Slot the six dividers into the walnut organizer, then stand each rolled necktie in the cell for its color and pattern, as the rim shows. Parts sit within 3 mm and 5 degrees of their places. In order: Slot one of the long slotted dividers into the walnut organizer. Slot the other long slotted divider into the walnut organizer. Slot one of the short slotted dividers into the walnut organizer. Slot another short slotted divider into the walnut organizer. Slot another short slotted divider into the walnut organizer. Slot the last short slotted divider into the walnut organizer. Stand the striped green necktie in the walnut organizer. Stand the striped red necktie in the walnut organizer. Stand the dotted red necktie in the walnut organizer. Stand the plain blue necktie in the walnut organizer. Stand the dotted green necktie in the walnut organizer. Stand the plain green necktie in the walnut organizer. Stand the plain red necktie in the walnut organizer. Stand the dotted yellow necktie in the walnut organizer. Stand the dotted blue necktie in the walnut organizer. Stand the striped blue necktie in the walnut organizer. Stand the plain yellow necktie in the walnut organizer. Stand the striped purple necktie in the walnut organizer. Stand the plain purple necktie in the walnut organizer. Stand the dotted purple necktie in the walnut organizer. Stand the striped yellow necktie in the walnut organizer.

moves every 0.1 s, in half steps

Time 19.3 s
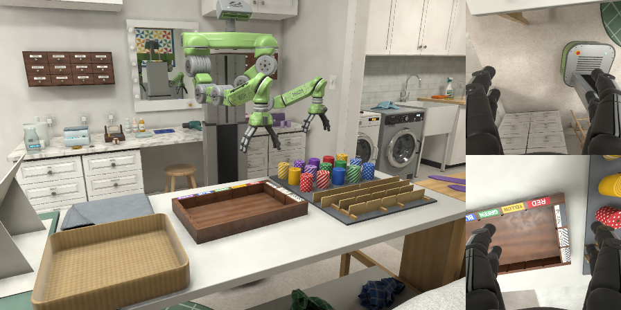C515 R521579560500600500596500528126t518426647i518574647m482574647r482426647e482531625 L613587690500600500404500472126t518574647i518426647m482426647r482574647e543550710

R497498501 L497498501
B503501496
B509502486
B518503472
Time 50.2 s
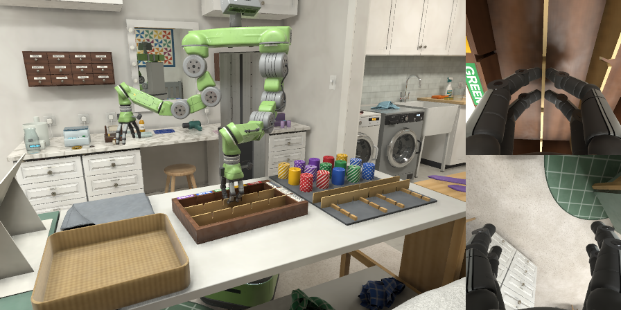C515 R354590660500600500473500404126t518426647i518574647m482574647r482426647e428551658 L491622528500600501545501411003t518509646i518491646m482491646r482509646e526559596

Lt500506500i500494500m500494500r500507500
L502500501t500507500i500493500m500493500r500507500
Lt500505500
Lt500502501i500497501
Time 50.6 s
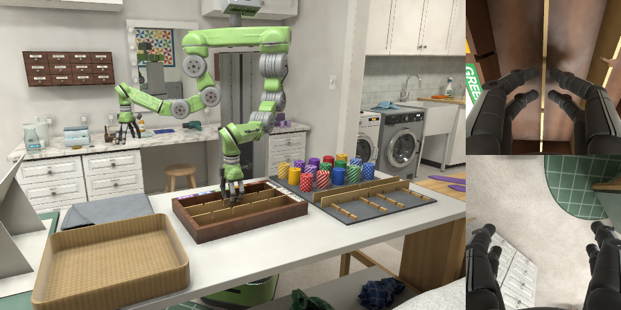C515 R354590660500600500472500404126t518426647i518574647m482574647r482426647e428551658 L491622528500600502545501411014t518516646i518485646m482485646r482515646e526559596

L502494501
L502474501
L506450502
L523428505
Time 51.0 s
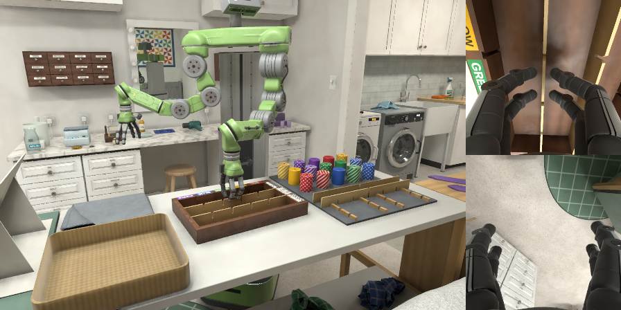C515 R354590660500600500472500404126t518426647i518574647m482574647r482426647e428551658 L491617528500600501545501411017t518516646i518483647m482483646r482517646e526558597

L544420509
L572436513500502500500
L595460518
Re500502500 L609482519501502498500e540486537
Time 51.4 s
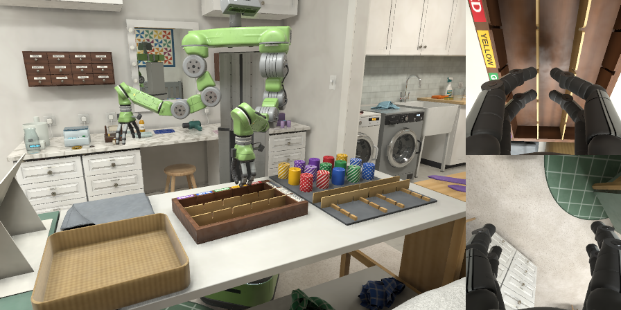C515 R354590661500600500473500404126t518426647i518574647m482574647r482426647e428551658 L502605530499600501544501410017t518516646i518483647m482483646r482517646e532554602

L611494519501502498500
L611498519
L610502520501502498500
L610500520
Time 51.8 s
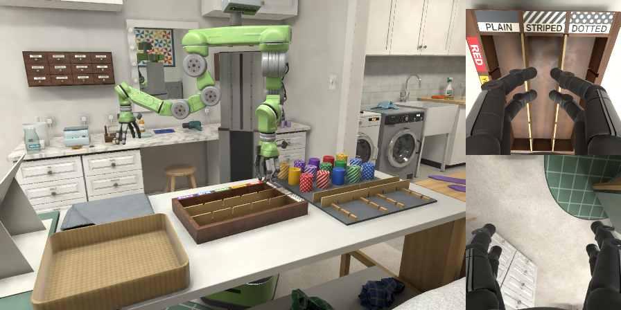C515 R354590660500600500472500404126t518426647i518574647m482574647r482426647e427551658 L528603535499600501543501410017t518516646i518483647m482483646r482517646e540553609

L611500519499502497500
L611500519
L612500521500502500500
L610500520500504500500
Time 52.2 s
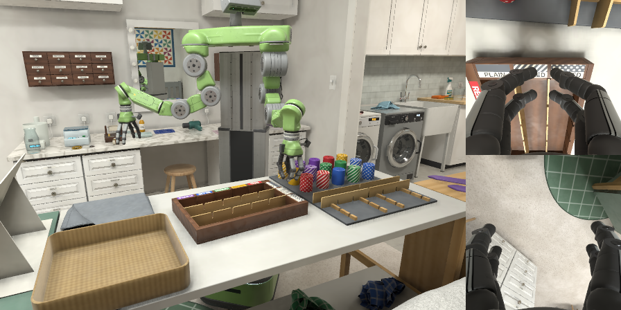C515 R354590660500600500472500404126t518426647i518574647m482574647r482426647e427551658 L551603539499600500542501409017t518516646i518483647m482483646r482517646e544552614

L610500520
L610500520499502497500
L611500519
L611504519499502497500
